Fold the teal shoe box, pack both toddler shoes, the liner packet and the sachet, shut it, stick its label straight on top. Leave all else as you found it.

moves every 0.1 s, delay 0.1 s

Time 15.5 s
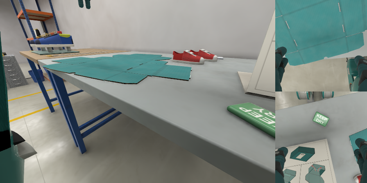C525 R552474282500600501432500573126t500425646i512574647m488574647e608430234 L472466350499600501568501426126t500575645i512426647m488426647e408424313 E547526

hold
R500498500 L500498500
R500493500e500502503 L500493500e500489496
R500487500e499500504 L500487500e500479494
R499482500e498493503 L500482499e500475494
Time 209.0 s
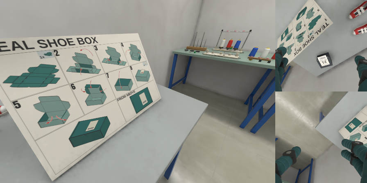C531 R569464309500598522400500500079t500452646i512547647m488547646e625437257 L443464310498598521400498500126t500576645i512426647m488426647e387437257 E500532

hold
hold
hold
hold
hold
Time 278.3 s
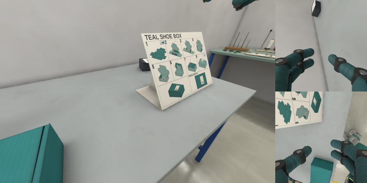C531 R543482311475596516562528427037t500473645i512526647m488527646e604405250 L410516310533536587500592462027t500522646i512479646m488479647e366483182 E500532

B544474430
B541476436
B537479443
B532482451
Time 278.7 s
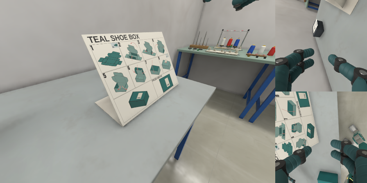C531 R543482311475596515562528427037t500473645i512526647m488527646e605405250 L410516310533536587500592462027t500522646i512479646m488479647e366483184 E500532

B526485460
B519489470
L499499498 B513493480
B506497490
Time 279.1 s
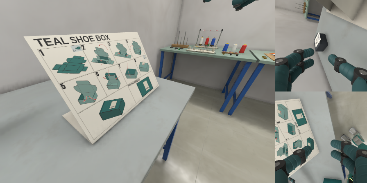C531 R543483311475596515562528427037t500473645i512526647m488527646e606405250 L410516310533536587500592462027t500522646i512479646m488479647e366483187 E500532

hold
hold
hold
hold
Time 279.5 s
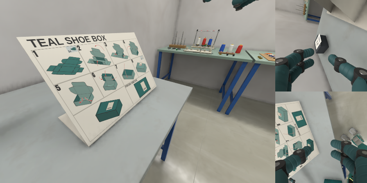C531 R543482311475596516562528427037t500473645i512526647m488527646e607405250 L410516310533536587500592462027t500522646i512479646m488479647e367482189 E500532

hold
hold
hold
L501509516500497499500
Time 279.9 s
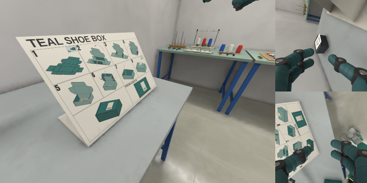C531 R543482311475596515562528427037t500473645i512526647m488527646e607405250 L410516310533536587500592462027t500522646i512479646m488479647e367482189 E500532

L502518534500494497500
L503521540500494496500
L503521539500494497500
L504520538500494497500
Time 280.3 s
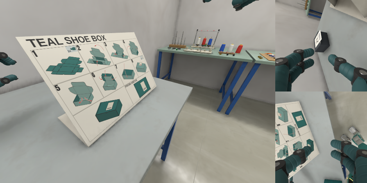C531 R543482311475596515562528427037t500473645i512526647m488527646e607405250 L411522322529535589506592462027t500522646i512479646m488479647e371499199 E500532

L504520538500493497500
L504521539500493497500
L504521539500494497500
L504520538500494496500
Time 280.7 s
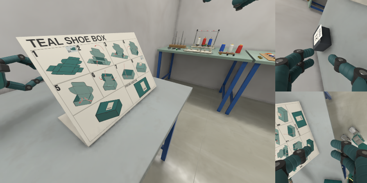C531 R543482311475596516562528427037t500473645i512526647m488527646e607405250 L413532340522533592514592463027t500522646i512479646m488479647e381515214 E500532

L506518537501494497500
L509515535501495498500
L512512534500497499500
L514509532
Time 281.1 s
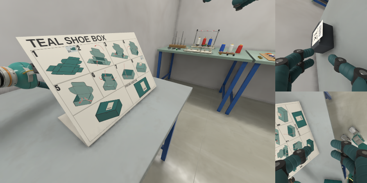C531 R543482311475596516562528427037t500473645i512526647m488527646e607405250 L417540358517532593521591465027t500522646i512479646m488479647e393524228 E500532

L516508531
L517507531
L516506529
L510503517
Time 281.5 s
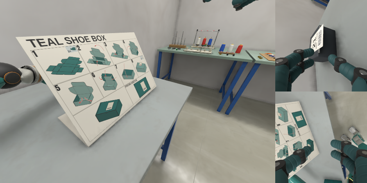C531 R543482311475596516562528427037t500473645i512526647m488527646e607405250 L425544372516532593521591465027t500522646i512479646m488479647e402524242 E500532

hold
hold
hold
hold
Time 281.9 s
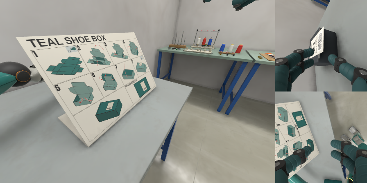C531 R543482311475596516562528427037t500473645i512526647m488527646e607405250 L426544375516532593521591465027t500522646i512479646m488479647e405523246 E500532

hold
hold
L499500500
hold
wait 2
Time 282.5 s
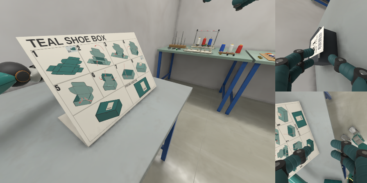C531 R543482311475596516562528427037t500473645i512526647m488527646e607405250 L426544375516532593521591465027t500522646i512479646m488479647e405523246 E500532

L506503511
L512506522
L514506525
L513506523
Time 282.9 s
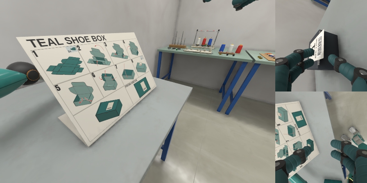C531 R543482311475596516562528427037t500473645i512526647m488527646e607405250 L430546381517532593521591465027t500522646i512479646m488479647e408522251 E500532

L511504519
L509503515t500496500i500503501m500504500
L505502510t500495500i500504501m500505500
L503501505t500495500i500504500
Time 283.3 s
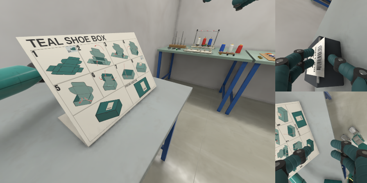C531 R543482311475596516562528427037t500473645i512526647m488527646e607405250 L434548389517532593520591465024t500521646i512479647m488480647e414517260 E500532

L501501502t500495500i500506500m500505500
Lt500495500i500506500m500505500
Lt500495500m500505500
Lt500495500i500506500m500505500
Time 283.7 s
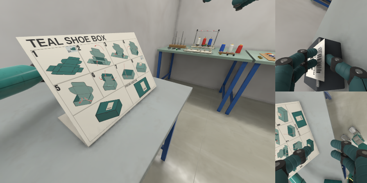C531 R543482311475596516562528427037t500473645i512526647m488527646e607405250 L435548390517532593520591465012t500515646i512486647m488486647e415516262 E500532

Lt500495500i500506500m500505500
Lt500495500i500506500m500505500
Lt500495500i500506500m500500499
Lt500498499i500502499m500502499
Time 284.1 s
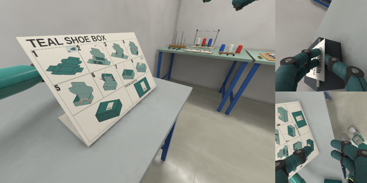C531 R543482311475596516562528427037t500473645i512526647m488527646e607405250 L435548390517532593520591465002t500510646i512492647m488489647e415516262 E500532

Lt500496498i500503498m500505498
Lm500507498
Lt500496498i500503499m500508498
Lt500496498
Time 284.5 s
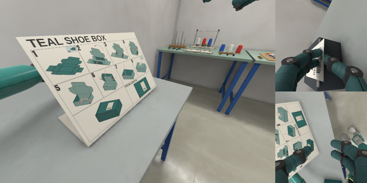C531 R543482311475596516562528427037t500473645i512526647m488527646e607405250 L435548390517532593520591465000t500508645i512494646m488489647e415516262 E500532

hold
Li500502499
hold
hold
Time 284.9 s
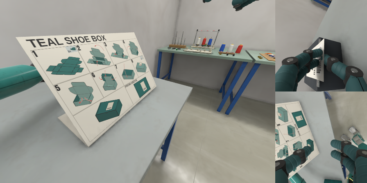C531 R543482311475596515562528427037t500473645i512526647m488527646e607405250 L435548390517532593520591465000t500508645i512495646m488490647e415516262 E500532

L502495498
L502488496
L500481492
L496474489501500500500m500503499
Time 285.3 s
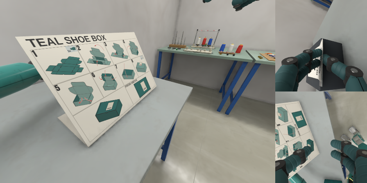C531 R543483311475596515562528427037t500473645i512526647m488527646e607405250 L435545389517533593520591464000t500508645i512494646m488492646e415517261 E500532

L492472489502500501500t500498499m500501499
L491472488
L490471487501500501500
L490472484502500501500
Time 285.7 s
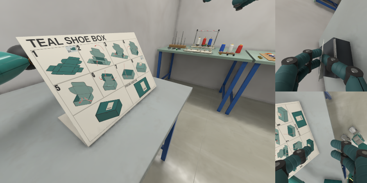C531 R543482311475596515562528427037t500473645i512526647m488527646e607405250 L431532383516531594520592466000t500508645i512494646m488492646e410519255 E500532

L489474478
L488475473
L487475470
L487476468t500497499i500503499
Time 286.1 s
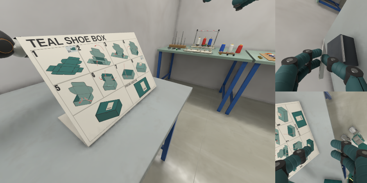C531 R543482311475596515562528427037t500473645i512526647m488527646e607405250 L426520373515530594519593468000t500508645i512494646m488492646e402520248 E500532

L487476467t500496499i500504499m500503500
L487476468m500503499
L487476468
L488478470t500495498i500504498m500504498
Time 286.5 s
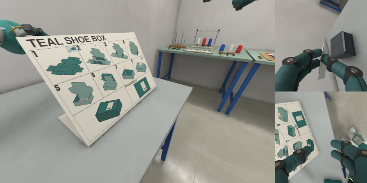C531 R543482311475596515562528427037t500473645i512526647m488527646e607405250 L419510358515530594520593468000t500508645i512494646m488492647e392519237 E500532

L493486482
hold
L499500500
hold
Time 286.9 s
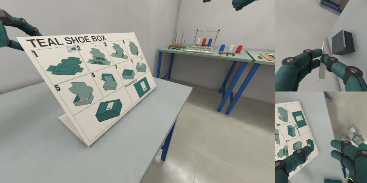C531 R543482311475596516562528427037t500473645i512526647m488527646e607405250 L416505352515529594520593468000t500507645i512494646m488492646e387516231 E500532

L500500500t500496498m500502499
Lt500497499i500503499m500502500 B496502505
B490504515
B483507526
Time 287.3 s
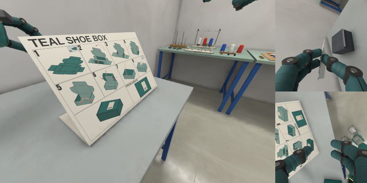C531 R543483311475596515562528427037t500473645i512526647m488527646e607405249 L416505352515530594520593468000t500508645i512494646m488492647e387516232 E500532

B477509535
B470511544
B464513553
B460515560
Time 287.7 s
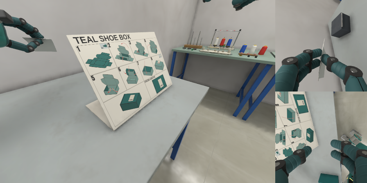C531 R543483311475596515562528427037t500473645i512526647m488527646e608405250 L416505352515530594520593468000t500508645i512494646m488492647e388516235 E500532

B456516566
B452517571
B450517574
B449518576
